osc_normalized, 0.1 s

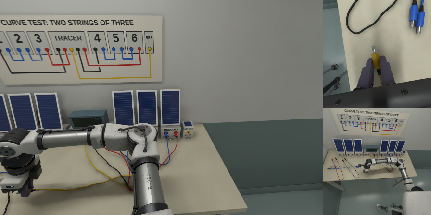R 551 477 55, -6 26 -96, 98 21 0, 14. Base. Head 0 30. Camera 260 0 562, 87 0 -50, 0 -100 0

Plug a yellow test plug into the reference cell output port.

[0.067, -0.152, 0.028, 0.001, -0.002, -0.092, 1.00, 0.000, 0.000, 0.000, 0.000, 0.000]
